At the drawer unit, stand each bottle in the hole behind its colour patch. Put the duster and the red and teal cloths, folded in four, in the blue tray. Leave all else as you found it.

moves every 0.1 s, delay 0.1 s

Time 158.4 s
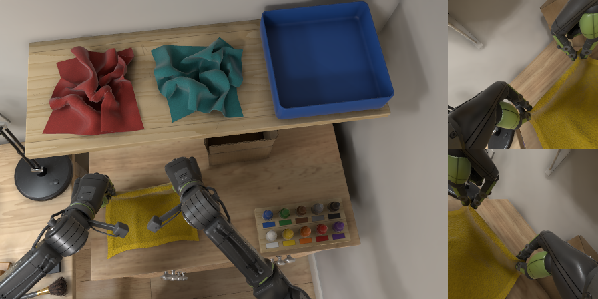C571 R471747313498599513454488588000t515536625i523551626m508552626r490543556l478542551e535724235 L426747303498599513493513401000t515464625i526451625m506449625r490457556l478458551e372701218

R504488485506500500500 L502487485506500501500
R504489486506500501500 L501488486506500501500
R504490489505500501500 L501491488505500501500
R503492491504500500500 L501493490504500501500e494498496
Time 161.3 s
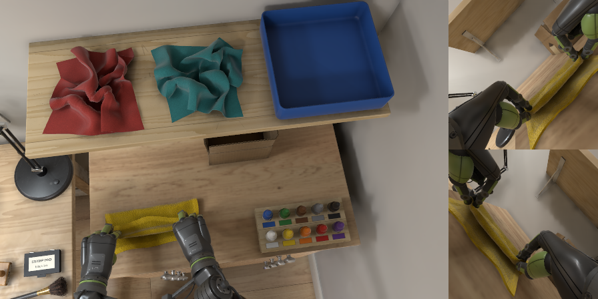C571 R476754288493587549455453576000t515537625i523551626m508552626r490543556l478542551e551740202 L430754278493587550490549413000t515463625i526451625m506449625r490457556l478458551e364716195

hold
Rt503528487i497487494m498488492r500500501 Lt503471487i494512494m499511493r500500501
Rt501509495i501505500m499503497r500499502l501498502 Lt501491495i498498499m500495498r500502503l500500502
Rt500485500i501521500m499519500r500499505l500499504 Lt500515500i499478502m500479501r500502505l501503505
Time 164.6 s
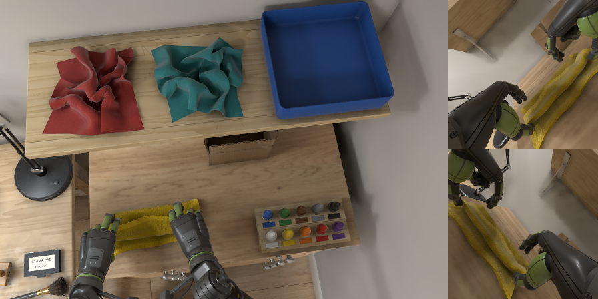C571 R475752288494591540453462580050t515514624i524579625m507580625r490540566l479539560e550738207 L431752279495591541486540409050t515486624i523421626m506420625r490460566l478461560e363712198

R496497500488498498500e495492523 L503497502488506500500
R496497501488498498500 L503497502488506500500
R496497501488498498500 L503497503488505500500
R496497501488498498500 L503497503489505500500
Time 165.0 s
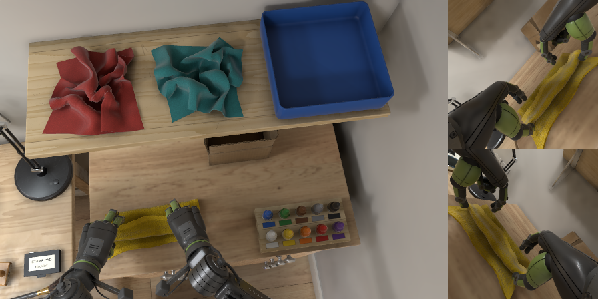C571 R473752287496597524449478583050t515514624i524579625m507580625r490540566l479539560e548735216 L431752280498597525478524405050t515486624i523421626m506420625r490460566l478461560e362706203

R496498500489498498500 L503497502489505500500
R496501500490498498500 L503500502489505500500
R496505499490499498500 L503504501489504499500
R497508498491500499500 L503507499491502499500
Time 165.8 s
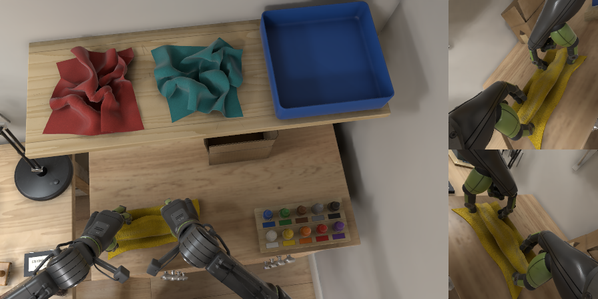C571 R470756286501600496446504584050t515514624i524579625m507580625r490540566l479539560e541731225 L434756280500600496470497405050t515486624i523421626m506420625r490460566l478461560e365700212

L500500499
R500499499 Li500500499
hold
hold
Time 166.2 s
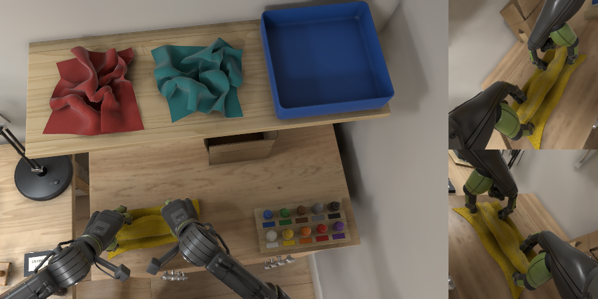C571 R470756286501600495446505584050t515514624i524579625m507580625r490540566l479539560e540731225 L434756280500600495470496405050t515486624i523421625m506420625r490460566l478461560e365700212

R501499498 L501499497
R501499496 L501499495i501500500
R501499493 L501499493
R501499491 L501499491
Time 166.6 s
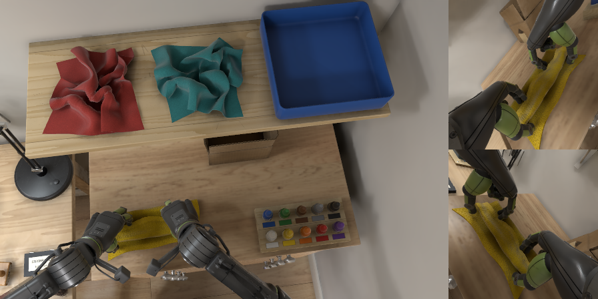C571 R470756285501600495446505584050t515514624i524579625m507580625r490540566l479539560e541732225 L434756279500600495470496405051t515486624i524421625m506420625r490460566l478461560e365700212

R502500489 L502498489
R502500487 L502498487499500500500i500500501
R502500486500500501500 L502499486
R502499487 L502500487i499500500
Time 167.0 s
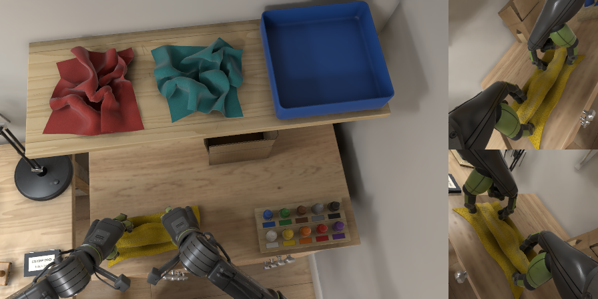C571 R470756281501600495446505584050t515514624i524579625m507580625r490540566l479539560e542733223 L434756274500600495470495405051t515486624i524420626m506420625r490460566l478461560e364700210

R502499489 L502499489
R502499491 L501499491
R501500494 L501499493i500501500
R501500496 L501499496
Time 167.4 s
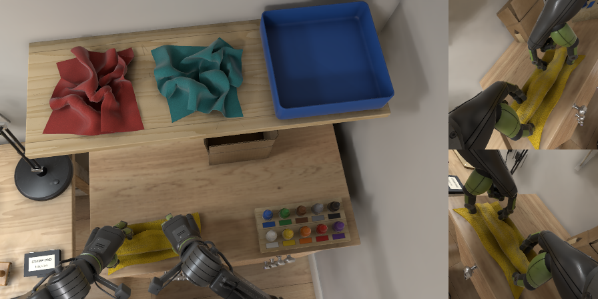C571 R471756277500600495446504584050t515514624i524579625m507580625r490540566l479539560e544734220 L435756270501600495470495405051t515486624i523420625m506420625r490460566l478461560e362701208

L501499497
hold
hold
hold
R500493500i501500499 L500493500
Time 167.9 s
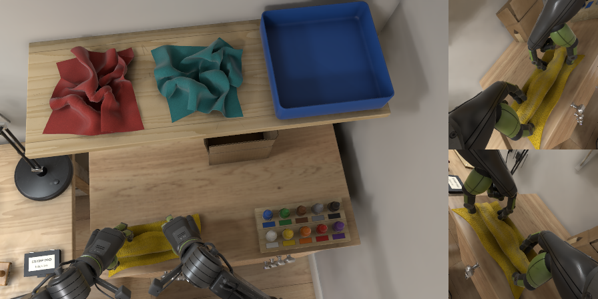C571 R471756276500600495446504584050t515514624i524579625m507580625r490540566l479539560e544734219 L435756269500600495470495405051t515486624i524421625m506420625r490460566l478461560e362701208

R500487500 L500487501
R500485500 L500486501
R500488500i499500501 L500488500
R500493500i499500501 L501492499
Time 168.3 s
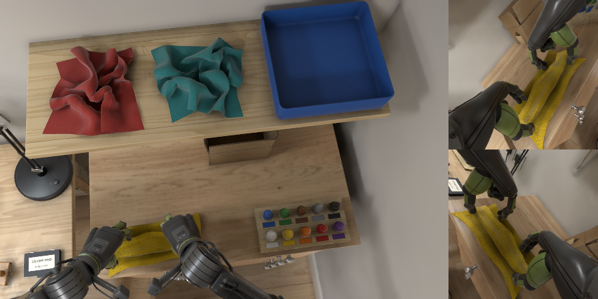C571 R471752276500600495446504584050t515514624i524579625m507580625r490540566l479539560e543733221 L435752270501600495470495405050t515486624i524421625m506420625r490460566l478461560e362699208

hold
R501499499
hold
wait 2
R501499500500501500500t500505500i500495500m500495500 L500499500500499499500t500495500i500505500m500505500
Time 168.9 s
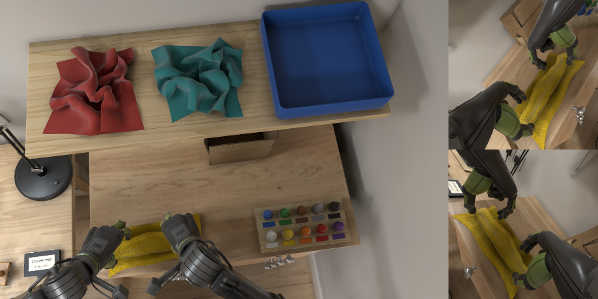C571 R471751277500600495446504584050t515514624i524579626m507580625r490540566l479539560e543733222 L435751270501600494470495405050t515486624i524421625m506420625r490460566l478461560e362699209

R501499501500502501500 L500499501500497498500
R501499502500504503500t500505500i500495500m500495500 L499499502500495498500t500495500i500505500m500505500
R501499503499506503500t500504500i500495500m500495500 L499499503500494497500t500496500i500505500m500505500
R501498505499508504500t500503500i500494500m500495500 L499499505500492495500t500496500i500505500m500505500
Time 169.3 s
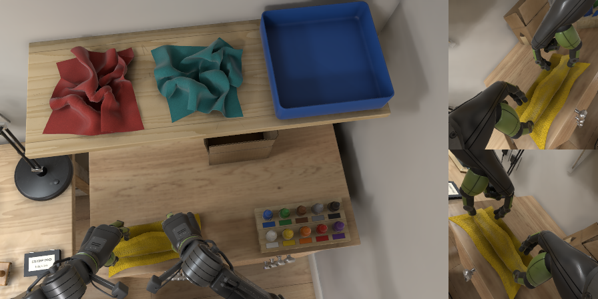C571 R471751277497600494450504587039t515519624i524574626m507574625r490540566l479539560e543733222 L435750271503600495475496403040t515481625i524427625m506426625r490460566l478461560e362699208

R501498506499510505500t500503500i500494500m500495500 L499499506500490494500t500496500i500505500m500505500
R501499506499511506500t500503500i500494500m500495500 L498499506500490494500t500495500i500505500m500505500
R502499506498511506500t500504500i500494500m500495500 L498499506500489495500t500495500i500505500m500505500e501502500
R502499506498510505500t500504500i500494500m500495500 L498499506500489495500t500495500i500505500m500505500
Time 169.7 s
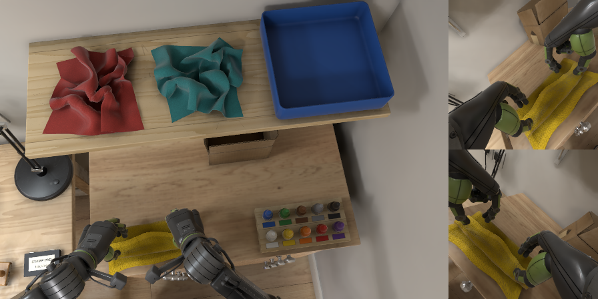C571 R471751280489599493463502593028t515523624i524566626m507567625r490540566l479539560e541735220 L434751274513599495488497401028t515476625i524433625m506432625r490460566l478461560e362701207

R502499507499510505500t500504500i500494500m500495500 L499499506500490494500t500495500i500505500m500505500
R501499506499510505500t500504500i500494500m500495500 L499499506500490494500t500495500i500505500m500505500
R502499505499510505500t500504500i500495500m500495500 L499499506500490495500t500495500i500505500m500505500
R502499504499508504500t500504500m500494500 L499499504500492496500t500495500i500505500m500505500
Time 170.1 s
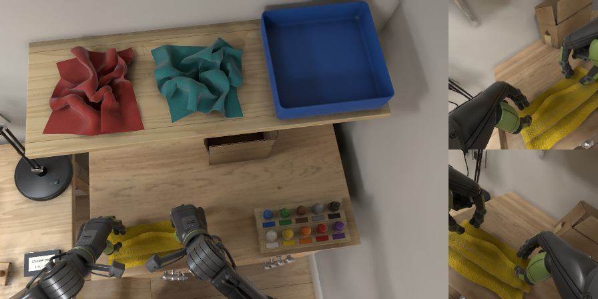C571 R471750283480598493477502597016t515528624i524558626m507561626r490540566l479539560e539736218 L434750277521598498504497400015t515470625i524440626m506439625r490460566l478461560e362703207

R501499503499506503500t500504500 L500499503500494497500t500495500m500504500
R501498502499504503500t500505500 L500499502500496498500t500498500i500501500m500501500
R501499501500503502500t500505500 L500499501500497498500t500493498i499504499m500503499r500500499l501500499
R500501500t500505500 L500501500t500499500i500501500m500501500r501500500
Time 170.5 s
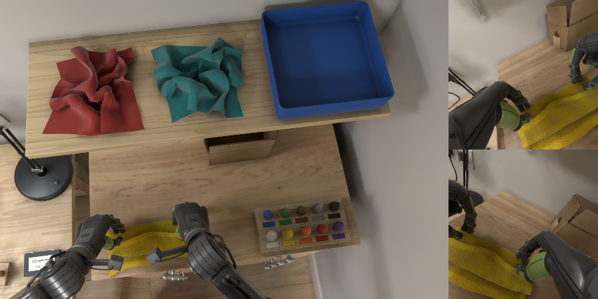C571 R471750285475597493486503599008t515533624i524556626m507556626r490540566l479539560e537737217 L434751279526597500512496401006t515465625i524444626m506443625r490460566l478461560e363704206

R500503499t500502499i500498499m500499499 L501503499t500494498i500503499m500503499r500500499
R500506499t500506498i499496498m500497498r500500498l500501499 L501506498t501491497i499504498m500504498r500500497l500500497
R501508499t500501500i500501500m500501500r500501500l501500500 L501509499t500501500i500499500m500499500r500500501l500500501
R501509499i500502501m500501501 L500509500m500498501l500500501
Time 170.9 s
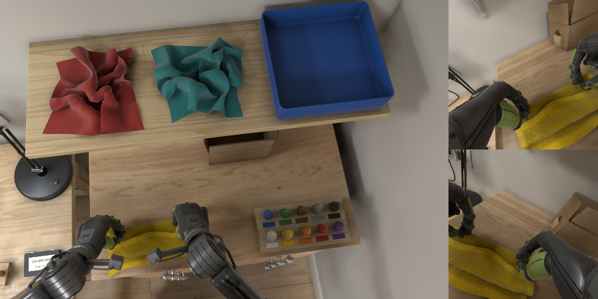C571 R471753285475597494486503599000t515539623i523553624m507554624r490540565l478539559e537738216 L434753278526596500513496401000t516457622i523447624m506447624r490460564l479461558e364705206

R501509499r500500501 L500508499r500500502
R501506499 L501505499t500502501
R500503500 L501503499
Lt500498500i500501500m500501500
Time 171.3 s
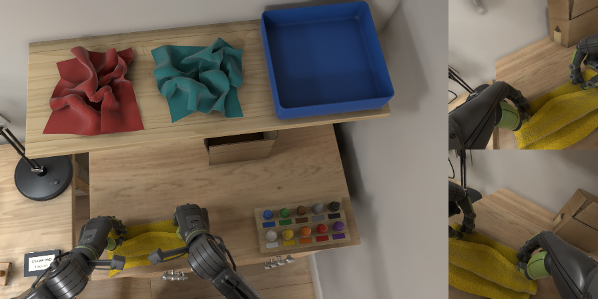C571 R471756285475597494486503599003t515538624i523556626m507556625r490540566l479539560e538738214 L434756279526596500513496401003t515463624i523445625m506444625r490460566l479461559e364707205

L500500499t501493498i500503499m500503499r500500498l500500498
Lm500504499r500500497
Rm500501500 Lt500497499m500502499r500500497l501500497
Lt499504502i500497501m500497501r500500502l500500502
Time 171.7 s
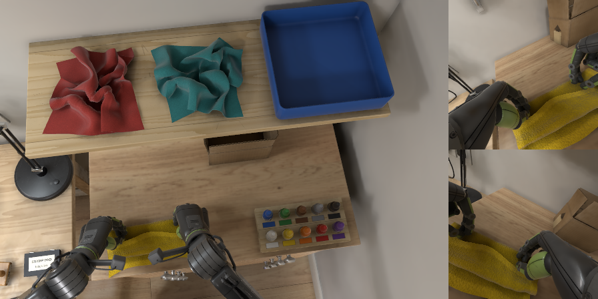C571 R471756285475597494486503599003t515537624i523556626m506555625r490540566l479539560e538738214 L434757279526596500513496401000t516458623i523447624m506447624r490460564l479461558e364707205

Lr500500502l500500502
Li500498501
Lt500501500r500500501l500500501
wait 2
R501501499498500500500 L501500499498500500500
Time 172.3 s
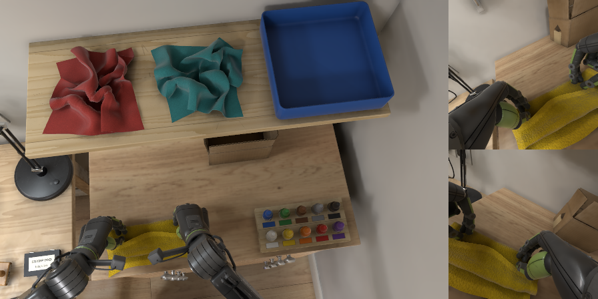C571 R471756285475597494486503599003t515537624i523556626m506556625r490540566l479539560e538738214 L434757279526596500513496401002t515462624i523444626m506444625r490460566l479461560e364707205

R501502499497501500500m499501501 L501501499
hold
R501500499499500500500 L501500499499500500500
R501500499
